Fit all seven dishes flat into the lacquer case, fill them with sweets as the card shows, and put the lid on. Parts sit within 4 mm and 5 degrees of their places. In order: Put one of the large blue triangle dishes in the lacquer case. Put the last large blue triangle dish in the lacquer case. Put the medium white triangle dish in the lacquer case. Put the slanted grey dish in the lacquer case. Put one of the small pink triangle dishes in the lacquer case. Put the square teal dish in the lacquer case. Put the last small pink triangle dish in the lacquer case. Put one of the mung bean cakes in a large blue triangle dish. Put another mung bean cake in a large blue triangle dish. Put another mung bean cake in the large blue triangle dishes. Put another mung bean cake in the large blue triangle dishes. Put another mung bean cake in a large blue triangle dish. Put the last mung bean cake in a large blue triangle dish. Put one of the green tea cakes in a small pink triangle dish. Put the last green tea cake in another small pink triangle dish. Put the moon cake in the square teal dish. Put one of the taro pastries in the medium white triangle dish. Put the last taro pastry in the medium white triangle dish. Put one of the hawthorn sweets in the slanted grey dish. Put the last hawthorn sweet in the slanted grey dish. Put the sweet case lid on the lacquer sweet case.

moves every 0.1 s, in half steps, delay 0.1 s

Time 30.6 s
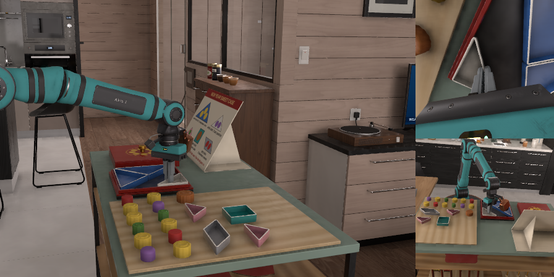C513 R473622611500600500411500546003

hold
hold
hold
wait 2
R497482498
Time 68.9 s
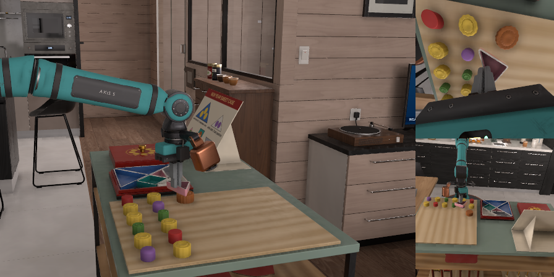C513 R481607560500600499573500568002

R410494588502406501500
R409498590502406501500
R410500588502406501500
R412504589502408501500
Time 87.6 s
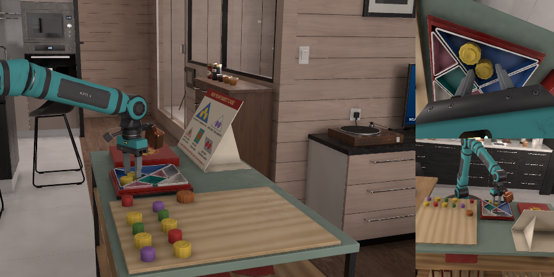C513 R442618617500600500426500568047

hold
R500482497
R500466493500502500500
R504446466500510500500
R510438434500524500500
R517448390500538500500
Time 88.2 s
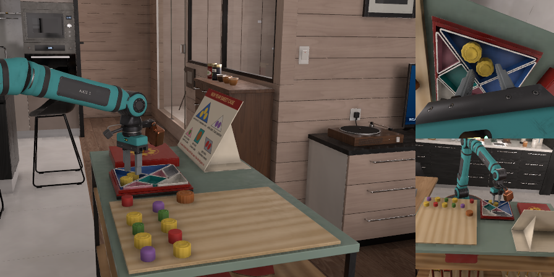C513 R443614615500600500428500569047

R522462359500552500500
R525482336500558500500
R528490329500562500500
R528496326498562499500
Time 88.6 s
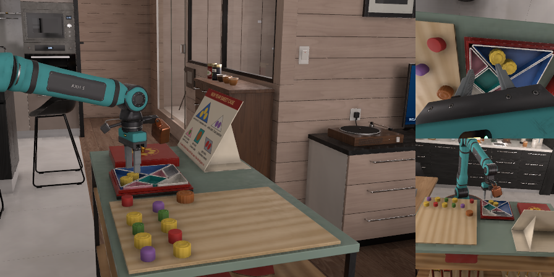C513 R446608593500600501450499587047

R528498326498562499500
R528498326498562499500
R526498325498562499500
R527502328497562500500
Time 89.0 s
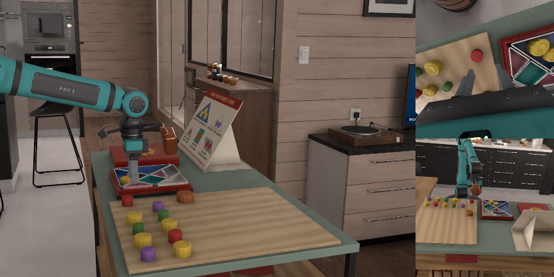C513 R451608566500600501482499598047

R525506336497558500500
R521516363497550500500
R516522394498538499500
R510522434498524499500
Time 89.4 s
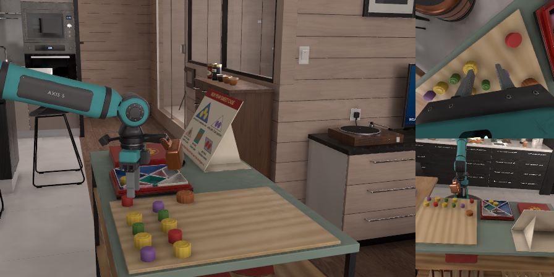C513 R455609541499600501514499599047

R507520463
R502514484
hold
hold
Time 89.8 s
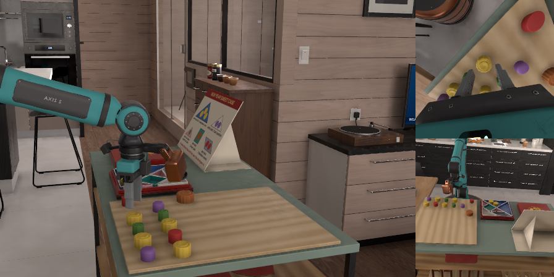C513 R456613535500600501521500598047

hold
R498506499
R498516499
R498528499
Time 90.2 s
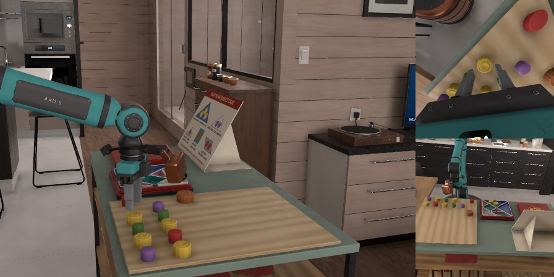C513 R456614534500600500521500598047

R498534499
R498530499
R498522499500500500497
R498514499
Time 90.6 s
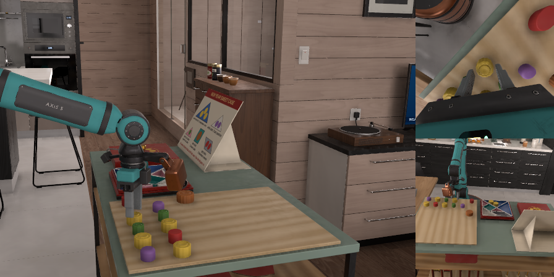C513 R456619534500600500521500598047

R498510499500500500497
R498506499
R498502499500500500497
hold
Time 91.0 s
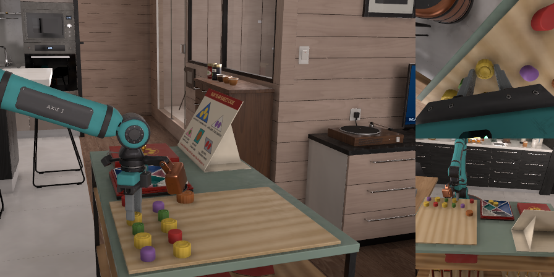C513 R456621534500600500521500598040

hold
hold
R497500500500500500497
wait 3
R498500499501500498497
hold
hold
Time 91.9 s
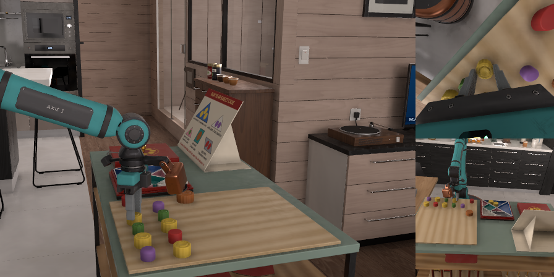C513 R456621534500600500521500598037

hold
R498484499
R498468503
R494438518500500500497
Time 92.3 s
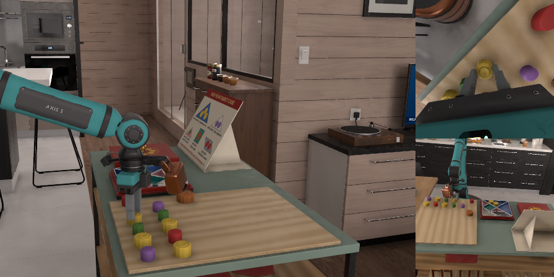C513 R456620534500600500521500598036

R488420541
R476422581
R467442619
R459466647
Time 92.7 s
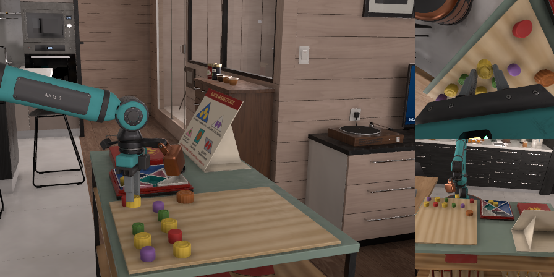C513 R454608545500600500521500598035

R457484661
R455492664
R453496666
R453498666
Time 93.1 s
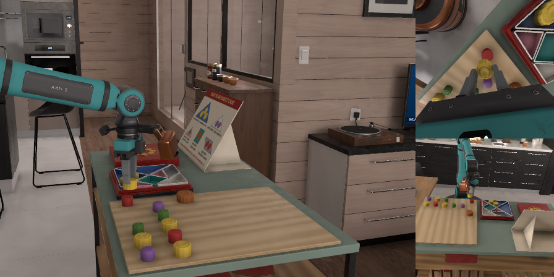C513 R447606570500600500521500598035

R453500666
R453498666
R455500664
R457500661
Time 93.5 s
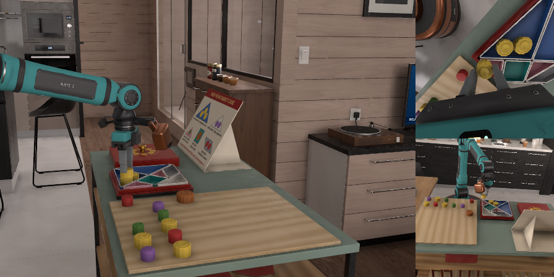C513 R440606597500600499521500598035

R459506650
R464508627
R472512598
R480514562
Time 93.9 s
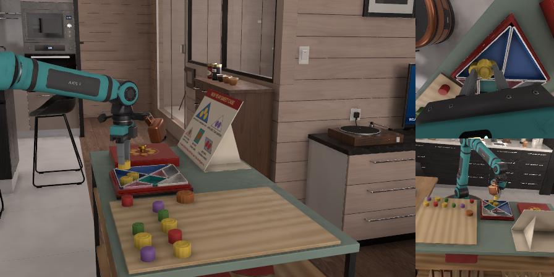C513 R434607619500600499521500598035

R490514535
hold
hold
R498500499
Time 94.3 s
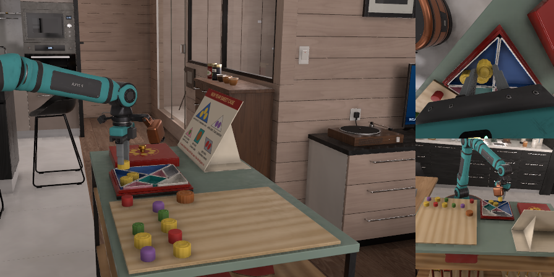C513 R433609624500600500521500598035

hold
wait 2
R498508499
R498522499
R497536498
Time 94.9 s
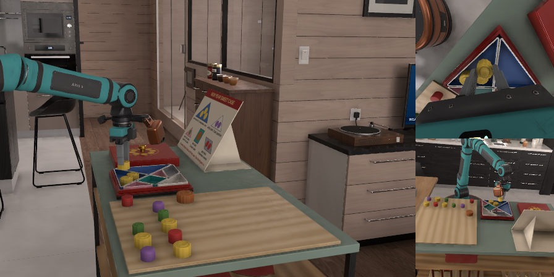C513 R433610624500600500521500598035

R498540499
R498536499
R498528499500500500513
hold
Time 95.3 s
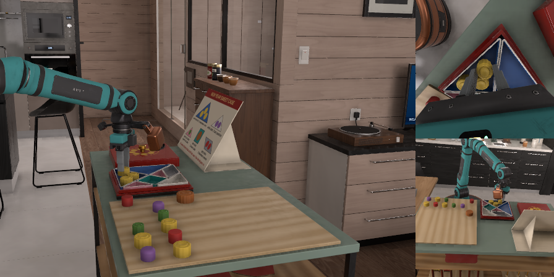C513 R433617624500600500521500598035

R500506497
hold
hold
hold
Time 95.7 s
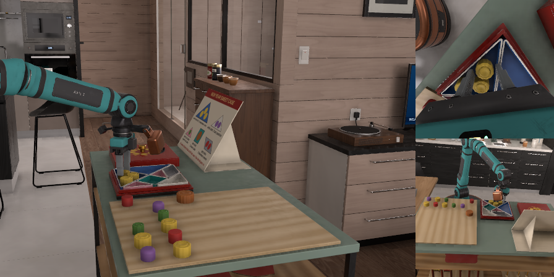C513 R433618624500600500521500598048

R497482498
R499466494
R511446471500496500500
R527438441500492500500
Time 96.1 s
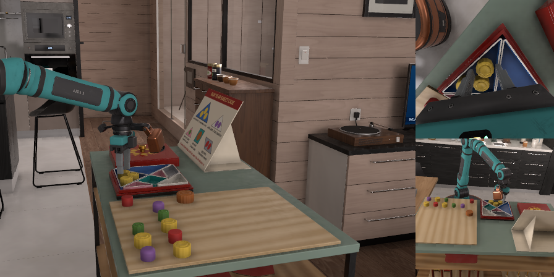C513 R433616623500600500521500598048

R546448400500486500500
R559464372500482500500
R568482352500478500500
R571490345500476500500
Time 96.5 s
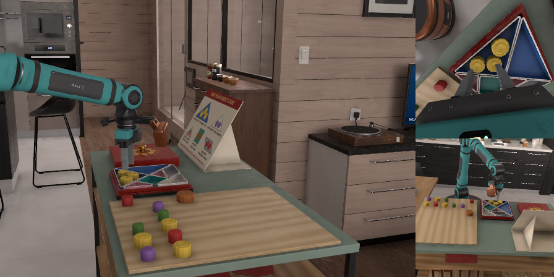C513 R441608608500600500514500599048

R571496342498476499500
R572498340498476499500
R572498340498476499500
R574498341498476499500
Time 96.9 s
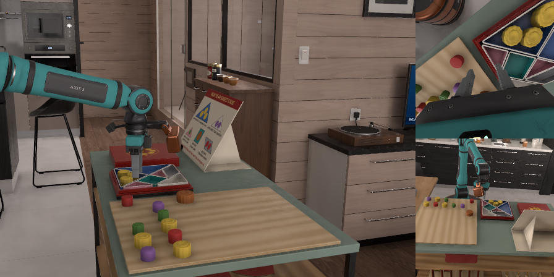C513 R454608580499600501499499600048

R574498341498476499500
R574498341498476499500
R574498341500476497500
R574498341498478499500
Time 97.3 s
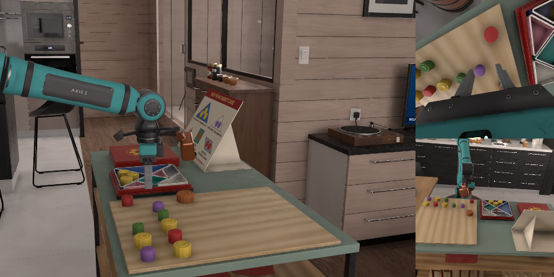C513 R466608555499600501485499599048

R570502346498478499500
R567508354498478499500
R555516377498482499500
R543520405498486499500
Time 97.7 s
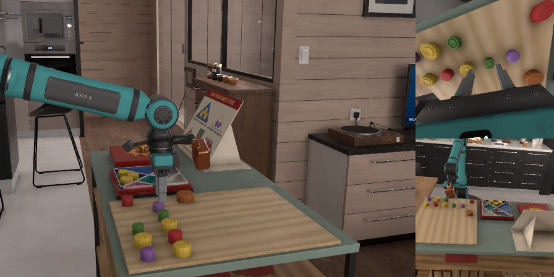C513 R477609532500600501474499596048

R527522441
R516520467498494499500
hold
hold
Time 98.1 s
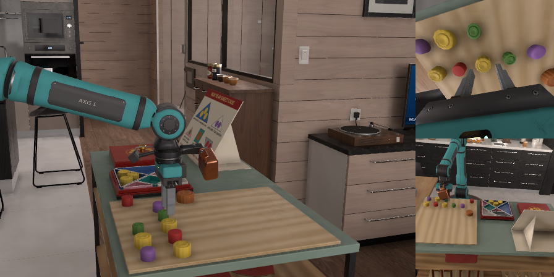C513 R480613524500600500470500595048

R498500499
hold
hold
R498508499
R498518499
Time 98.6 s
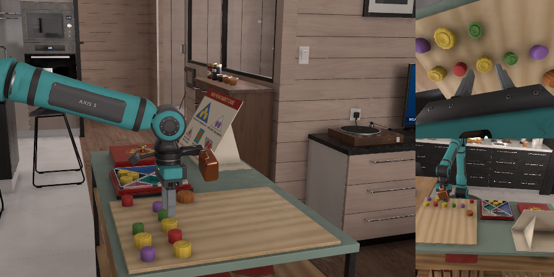C513 R481613524500600500470500595048

R500530500
R500534500
R500528500
R498520499500500500497
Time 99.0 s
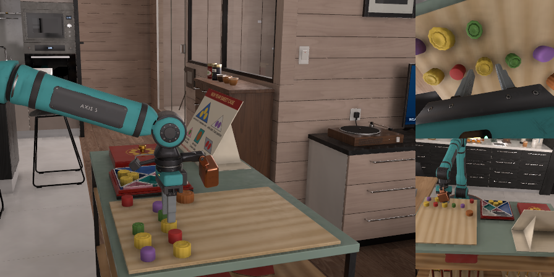C513 R481618524500600500470500595048

R498514499
R498512499500500500497
hold
R498502499500500500497
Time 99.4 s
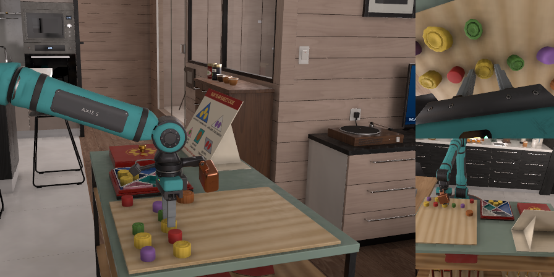C513 R481621524500600500470500595043

hold
R498498499500500500497
hold
hold
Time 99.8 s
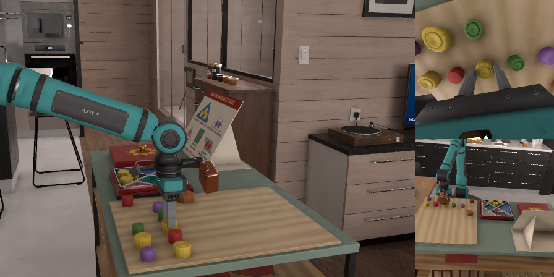C513 R481621524500600500470500595039

R497498500500500500497
hold
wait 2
R500484500501500498497
R499466502
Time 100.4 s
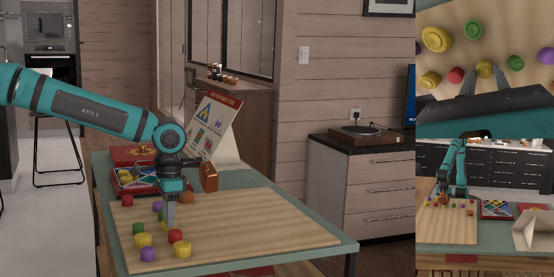C513 R481621524500600500470500595037

R493438517
R484420540
R469424581
R455440618
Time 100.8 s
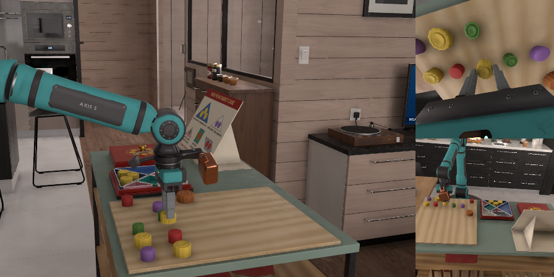C513 R480612527500600500470500595036

R446466645
R442482658
R440494661
R441498662
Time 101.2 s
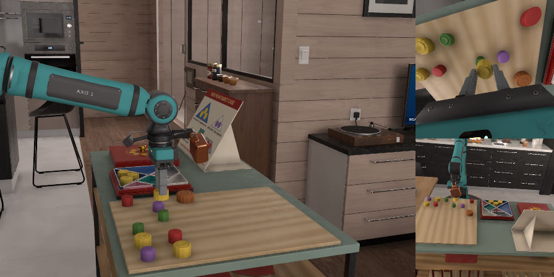C513 R472606550501600500470500595036

R440498661
R441498662
R440498661
R441498662
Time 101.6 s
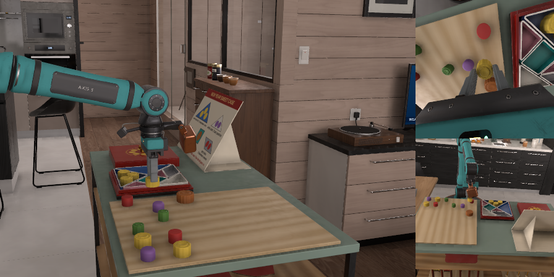C513 R462606576500600500469501595036

R440498661
R440500661
R440498661
R440500661
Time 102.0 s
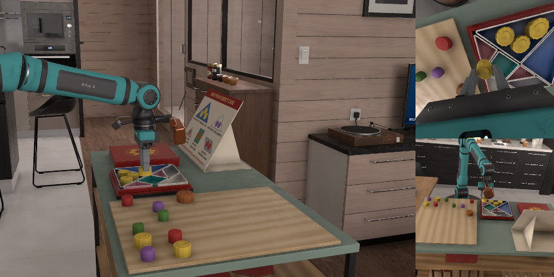C513 R453606602501600500469501595036

R442502658
R446504648
R455508622
R464512595
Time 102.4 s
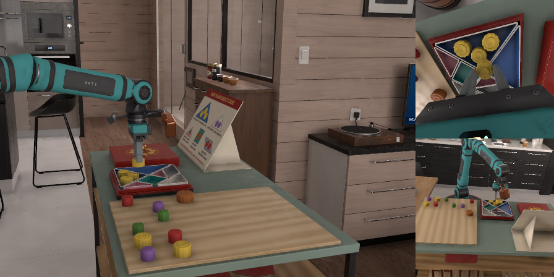C513 R444606627501600500469500595036

R477514560
R486514534
hold
R497502505
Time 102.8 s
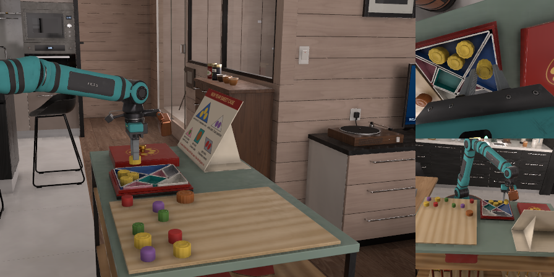C513 R441609637500600500469500595036

hold
hold
hold
hold
R497508498
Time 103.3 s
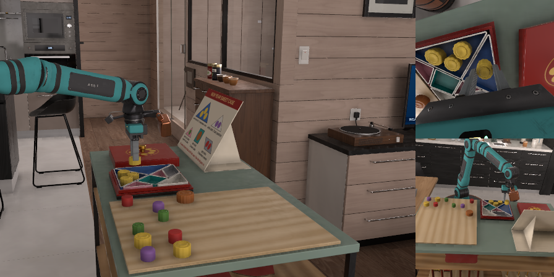C513 R441610638500600500469500595036

R497522498
R497536498
R498542499
R500536497
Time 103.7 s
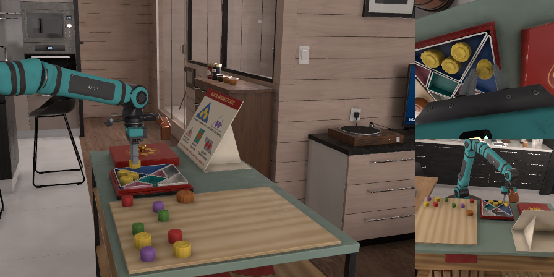C513 R441614638500600500469500595036

R500528497500500500512
R500516497
hold
hold
